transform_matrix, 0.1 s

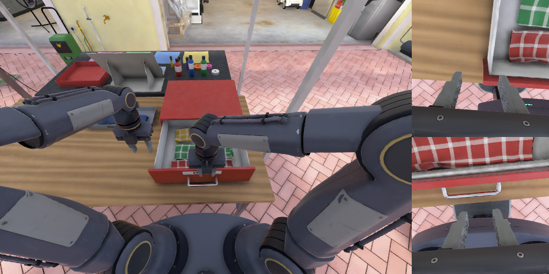R 287 -3 183, -3 -1 -100, 2 -100 1, 34. L 373 243 207, -8 0 -100, 1 -100 -1, 51. Base. Head 0 52. Camera 47 0 693, 62 0 -78, 0 -100 0
right matrix: 0.999 0.020 -0.033 0.287 0.019 -1.000 -0.007 -0.003 -0.033 0.006 -0.999 0.183; gripper: 0.034
left matrix: 0.997 0.008 -0.082 0.373 0.008 -1.000 0.005 0.243 -0.082 -0.006 -0.997 0.207; gripper: 0.051
base: 0.000 0.000 0.000
head: -0.001 0.900

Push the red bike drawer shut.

right matrix: 0.999 0.019 0.036 0.261 0.019 -1.000 0.001 0.011 0.036 -0.001 -0.999 0.165; gripper: 0.030
left matrix: 1.000 0.008 -0.030 0.362 0.008 -1.000 0.004 0.276 -0.030 -0.004 -1.000 0.210
